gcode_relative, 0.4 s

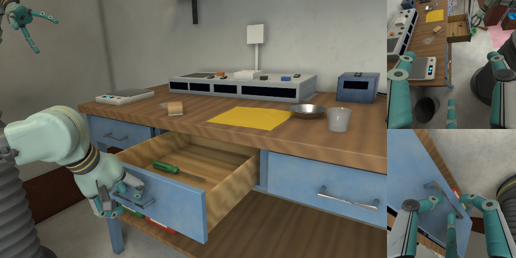R 263 -586 51, 53 9 -84, -47 86 -21, 39, tips 0 -27 146, 24 14 146, -24 14 146. L 441 74 441, 10 -75 -65, -91 -33 25, 142, tips 0 82 147, 71 -41 147, -71 -41 147. Camera -47 -1042 380, 74 59 -32, 61 -79 -6

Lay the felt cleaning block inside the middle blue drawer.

T1 G91 G1 X-14.0 Y46.2 Z72.3 A1.4 B0.3 C-2.2 S83.5
T1 M100 (thumb) 0.0 -19.4 0.1
T1 M100 (index) 17.1 10.2 0.1
T1 M100 (middle) -16.6 10.2 0.1
T2 G91 G1 X0.0 Y-0.1 Z0.0
